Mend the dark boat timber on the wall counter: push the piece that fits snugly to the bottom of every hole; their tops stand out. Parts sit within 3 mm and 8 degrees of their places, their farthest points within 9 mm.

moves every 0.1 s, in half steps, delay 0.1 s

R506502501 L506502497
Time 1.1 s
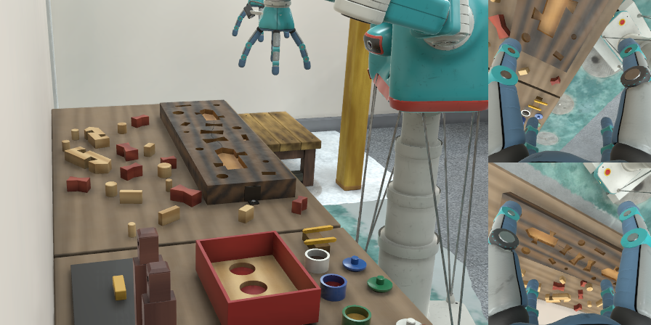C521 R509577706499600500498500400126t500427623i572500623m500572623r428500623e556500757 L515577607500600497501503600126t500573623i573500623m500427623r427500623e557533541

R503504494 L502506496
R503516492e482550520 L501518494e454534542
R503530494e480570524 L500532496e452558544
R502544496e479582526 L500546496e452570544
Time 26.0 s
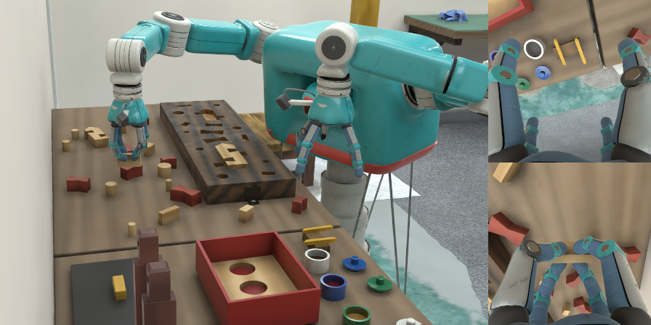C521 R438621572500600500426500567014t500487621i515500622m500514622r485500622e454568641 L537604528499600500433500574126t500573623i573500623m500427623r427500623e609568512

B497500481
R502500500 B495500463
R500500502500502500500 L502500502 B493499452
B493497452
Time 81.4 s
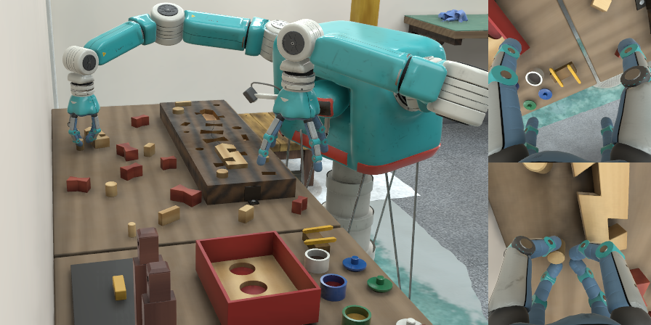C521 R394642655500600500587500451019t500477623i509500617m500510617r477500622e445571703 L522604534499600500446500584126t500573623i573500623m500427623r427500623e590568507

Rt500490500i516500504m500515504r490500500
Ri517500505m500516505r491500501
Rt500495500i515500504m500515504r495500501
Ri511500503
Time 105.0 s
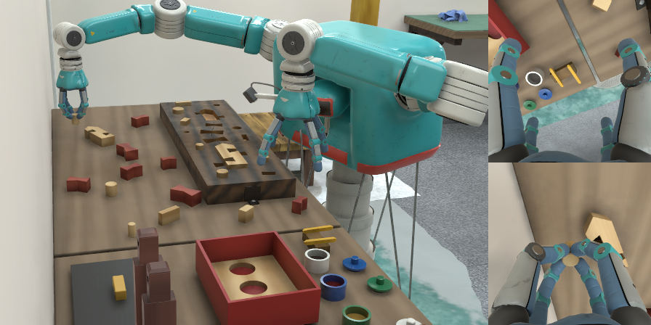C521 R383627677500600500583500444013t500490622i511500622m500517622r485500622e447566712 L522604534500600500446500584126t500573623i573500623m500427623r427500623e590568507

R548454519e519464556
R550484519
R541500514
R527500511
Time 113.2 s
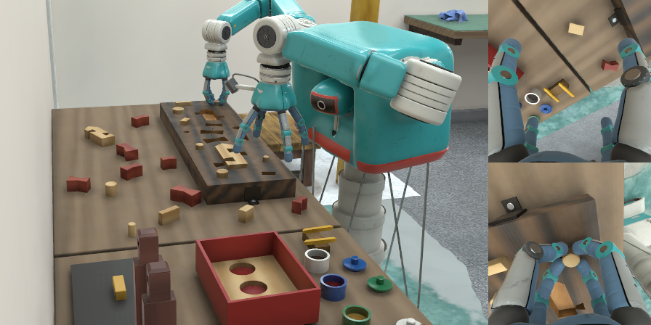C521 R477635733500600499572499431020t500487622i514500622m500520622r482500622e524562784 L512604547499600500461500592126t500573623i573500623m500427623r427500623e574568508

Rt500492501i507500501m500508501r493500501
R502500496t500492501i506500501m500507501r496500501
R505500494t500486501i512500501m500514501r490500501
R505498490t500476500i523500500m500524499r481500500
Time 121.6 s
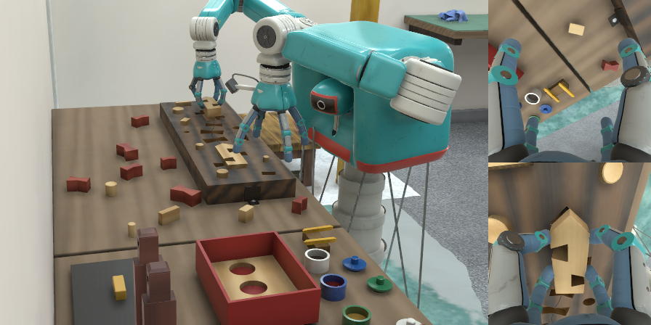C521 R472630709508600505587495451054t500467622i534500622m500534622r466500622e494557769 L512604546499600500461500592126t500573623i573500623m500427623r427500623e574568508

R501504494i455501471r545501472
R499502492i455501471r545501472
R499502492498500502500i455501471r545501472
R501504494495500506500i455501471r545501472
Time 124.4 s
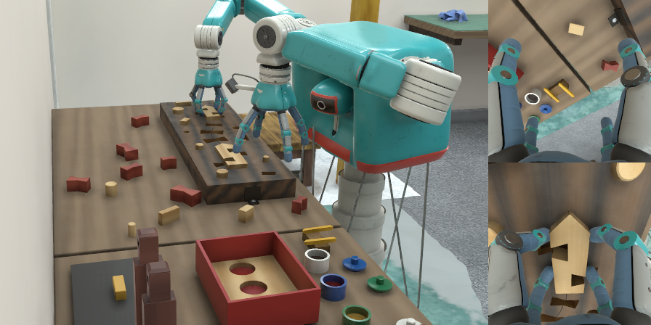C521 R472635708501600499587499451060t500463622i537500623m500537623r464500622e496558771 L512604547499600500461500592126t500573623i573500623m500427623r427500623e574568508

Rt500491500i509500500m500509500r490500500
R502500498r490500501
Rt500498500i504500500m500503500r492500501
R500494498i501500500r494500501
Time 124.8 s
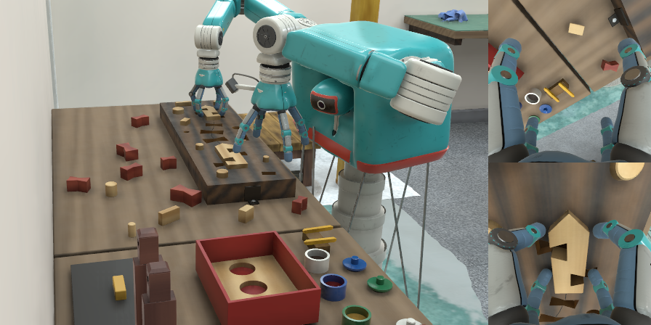C521 R473635708501600500587499451077t500455622i545500623m500545623r456500623e496558771 L512604547499600500461500592126t500573623i573500623m500427623r427500623e574568508

R500476498t500501501r495500501
R492462497502492500500r501500500
R468464499502474500500r503500500
R440474500500456500500r504500500e496492496
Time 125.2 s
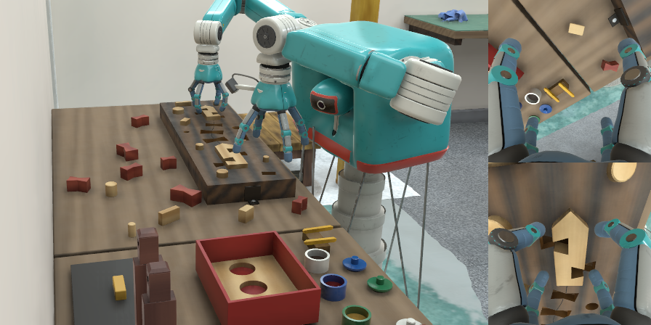C521 R471629709501600500589500455076t500456623i545500623m500545623r452500623e497557771 L512604547499600500460500592126t500573623i573500623m500427623r427500623e574568508

R424486501500444500500e489492491
R419494503500438500500e481500486
R417498502500436500500e477504484
R415500504500436500500e476500480
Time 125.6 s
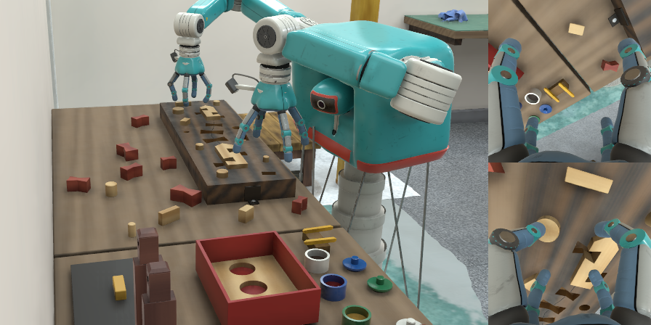C521 R452626709501600500600499501076t500456623i545500623m500545623r455500623e491556766 L512604546499600500461500592126t500573623i573500623m500427623r427500623e574568508

R415500502500436502500e472504475
R415500502500436502500
R417500502500436500500
R421504503500438500500
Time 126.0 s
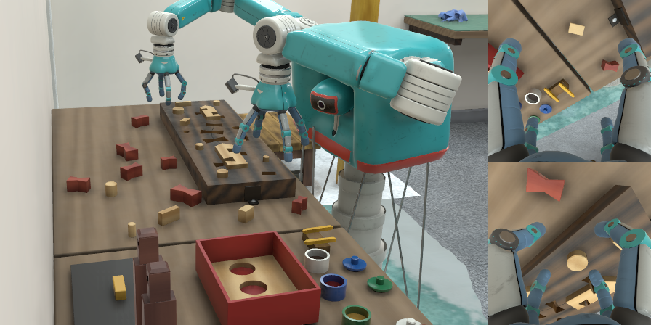C521 R435627710500600501591500541076t500456623i545500623m500545623r455500623e483556758 L512604546499600500461500592126t500573623i573500623m500427623r427500623e574568508

R436508502500448500500
R454508502500462502500
R474510500500476502500
R488510499500488502500
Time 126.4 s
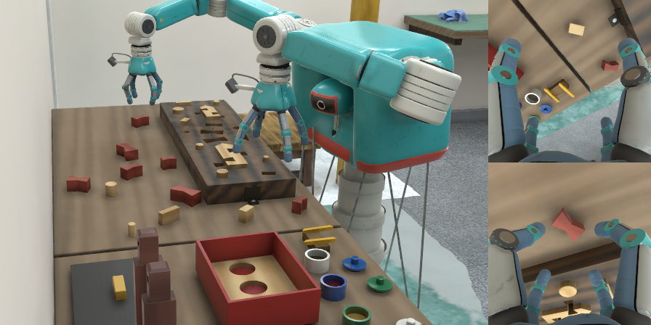C521 R422628711500600501572500569076t500456623i545500623m500545623r455500623e478559753 L512604546499600500461500592126t500573623i573500623m500427623r427500623e574568508

R496508498500496500500
R502502498
hold
hold
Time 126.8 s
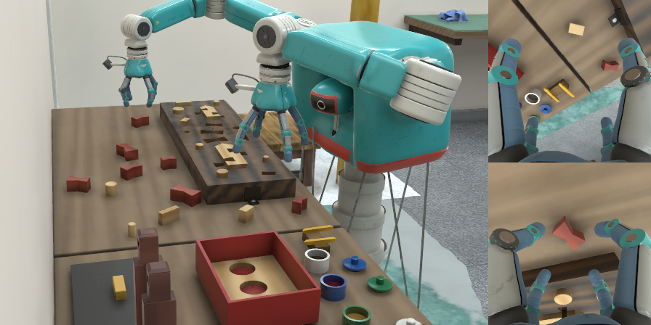C521 R421630711500600501570499572076t500456623i545500623m500545623r455500623e478559752 L512604546499600500460500592126t500573623i573500623m500427623r427500623e574568508

R502514498t500505500i495500501m500495501r505500500
R502532498498500500500
R504542498t500505500i495500500m500495500r505500500
R504542498t500505500i495500500m500495500r505500500
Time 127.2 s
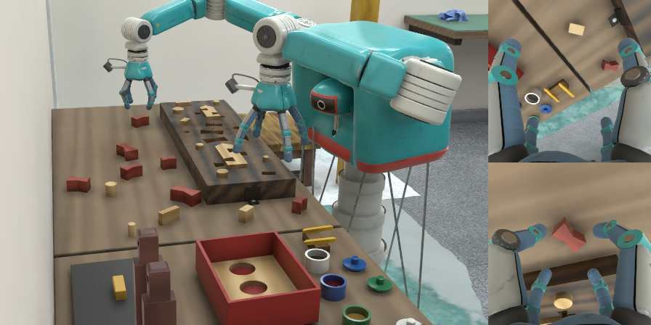C521 R421634711500600500570500572068t500460623i541500623m500541624r459500623e477562752 L512604546499600500461500592126t500573623i573500623m500427623r427500623e574568508

R504536498t500505500i495500500m500495500r505500500
R502528498t500505500i495500500m500495500r505500500
R502520498t500506500i495500500m500495500r506500500
R502512498t500506500i495500500m500495500r506500500
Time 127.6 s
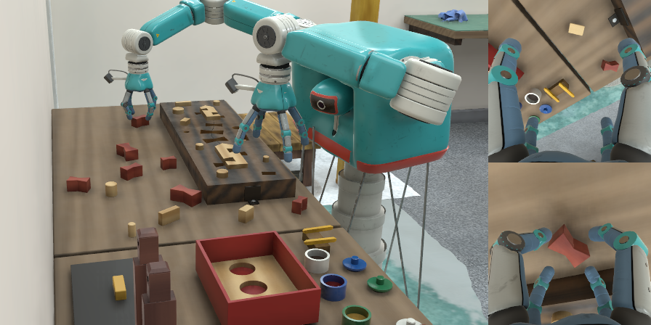C521 R421641711500600500570500572057t500466623i536500623m500536623r464500624e476564751 L512604546499600500461500592126t500573623i573500623m500427623r427500623e574568508

Rt500506500i495500500m500495500r506500500
Rt500506500i495500500m500494500r506500500
R504500498t500506500i495500500m500494500r506500500
Rt500503500i495500500m500497500r506500500
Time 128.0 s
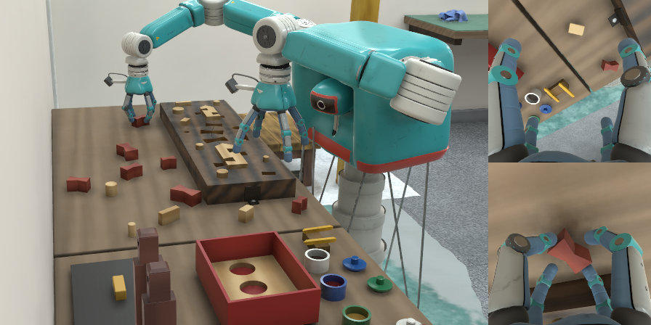C521 R421642711500600500570500572045t500473624i530500623m500531624r471500624e476564751 L512604546499600500461500592126t500573623i573500623m500427623r427500623e574568508

Rt500500499i495500500m500500499r506500500
Ri495500500r506500500
Ri495500500r506500500
Ri495500500r506500500
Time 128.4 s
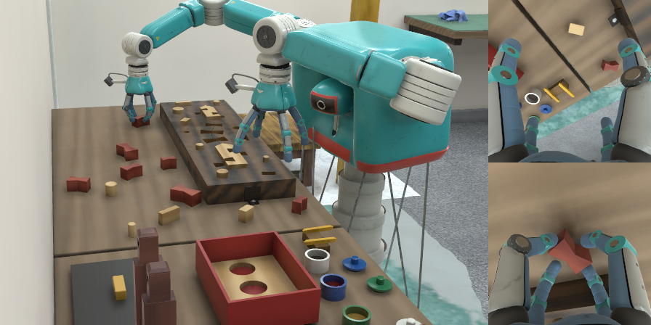C521 R421642711500600500570500572045t500473623i525500623m500531623r478500624e476564751 L512604546499600500461500592126t500573623i573500623m500427623r427500623e574568508

Ri495500500r506500500
Ri495500500r506500499
Ri494500500r507500499
Ri494500500r506500500
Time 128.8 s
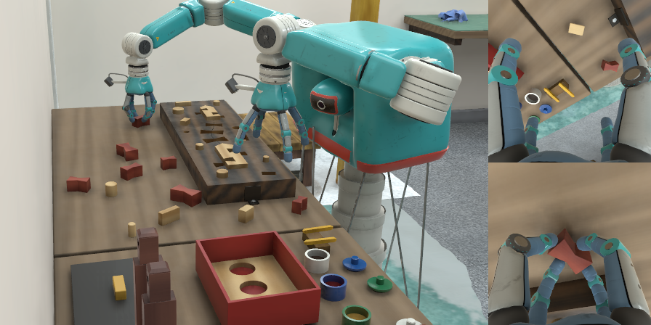C521 R421642711500600500570500572046t500473623i519500623m500531623r484500623e476564752 L512604546499600500461500592126t500573623i573500623m500427623r427500623e574568508

Ri494500500r505500500
Ri494500499r500500499
Ri497500499r503500499
Rt500514495i480500488m500480493r521500487
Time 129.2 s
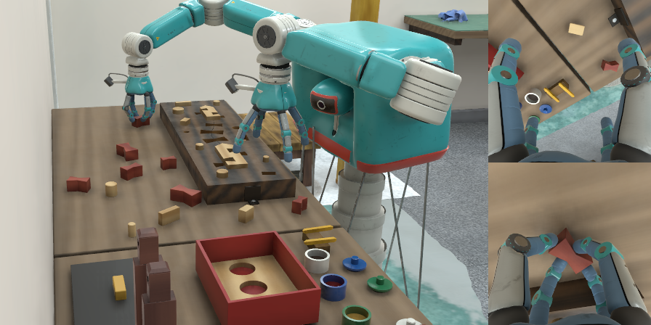C521 R421642711500600500570500572046t500473623i514500624m500531623r487500624e476564752 L512604546499600500461500592126t500573623i573500623m500427623r427500623e574568508

Rt500524488i469500476m500466483r534500474
Rt500524487i468500474m500466482r534500473
R502496498i469500476
R502478498m500468483r532500474
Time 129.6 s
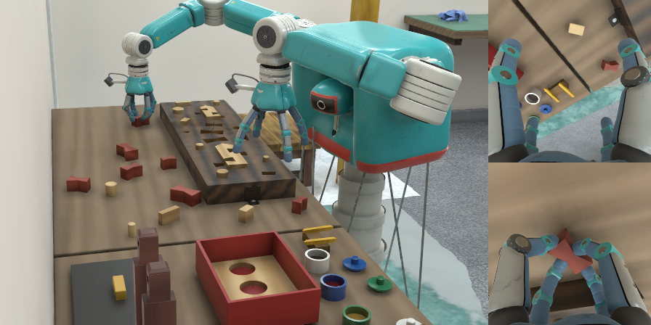C521 R421642711500600500570500572040t500474622i512500622m500528622r490500623e476564751 L512604546499600500461500592126t500573623i573500623m500427623r427500623e574568508

R504456496e511484509
R509434491e513476509
R518422482500502500500e515474509
R536430459500508500500
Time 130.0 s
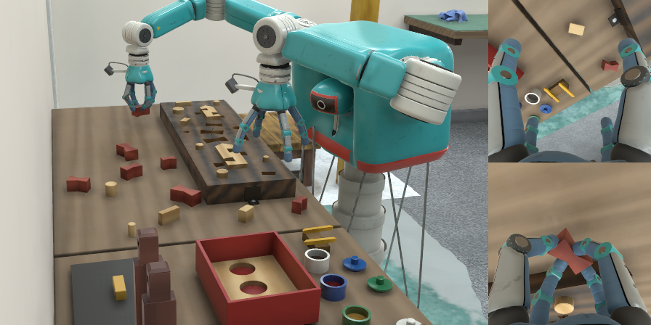C521 R422630709500600499570500571040t500474622i512500622m500528622r489500623e478559752 L512604546499600500460500592126t500573623i573500623m500427623r427500623e574568508

R554446437500510500500
R565466424502512500500
R570484418500514500500
R570494416500514500500
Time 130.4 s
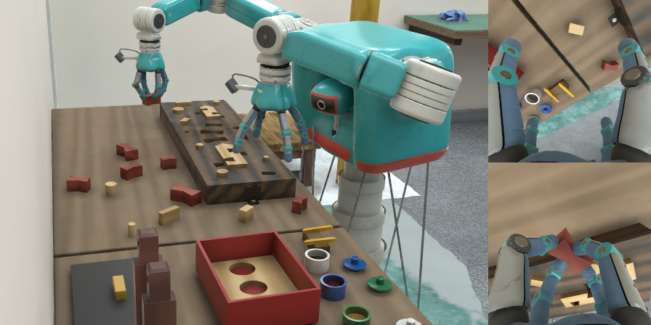C521 R435622694500600500576500565040t500474622i512500622m500528622r489500623e478555750 L512604546499600500461500592126t500573623i573500623m500427623r427500623e574568508

R570498416500514500500e490486475
R570500416500514500500
R572500416500514500500
R572500416500514500500
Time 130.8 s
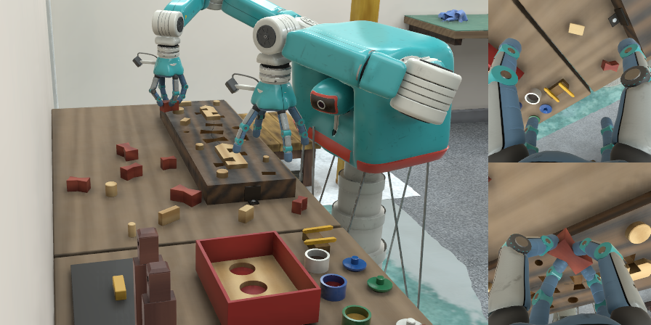C521 R450622677499600500583500556040t500474622i512500622m500528622r489500623e474551741 L512604546499600500460500592126t500573623i573500623m500427623r427500623e574568508

R570500416500516500500
R570498416500516500500e487488449
R570498416500514500500e489486443
R572500416500514500500e492486439
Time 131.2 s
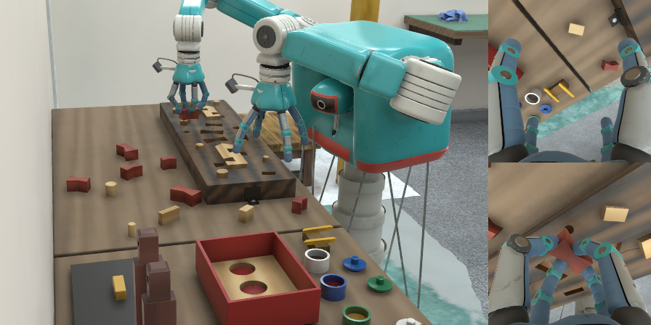C521 R465621659500600500588500547040t500474622i512500622m500528622r489500623e471548725 L512604546499600500461500592126t500573623i573500623m500427623r427500623e574568508

R570500416498514500500i470499477m499468483r532499475e494492435
R570500416498514500500e498490434
R570500416500514500500i470499477m499468483r532499475
R570498414500514500500i470499477m499468483r532499475
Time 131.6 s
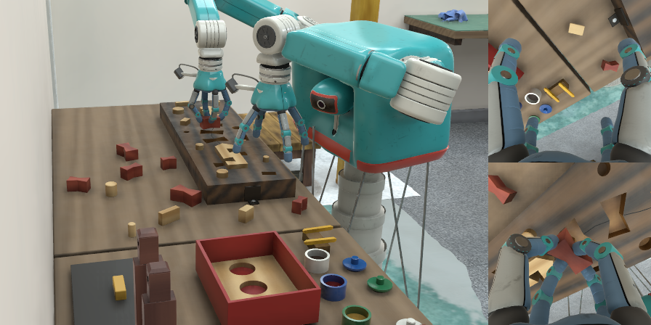C521 R480621641500600500593500538040t500474622i512500622m500528622r489500623e470545706 L512604547499600500461500592126t500573623i573500623m500427623r427500623e574568508

R568500418500514500500i470499477m499468483r532499475
R559500431500512500500t500524487i470499477m499468483r532499474
R545500446500510502500i470498477m499468483r532499474
R532500463i470498477m499468483r532498475
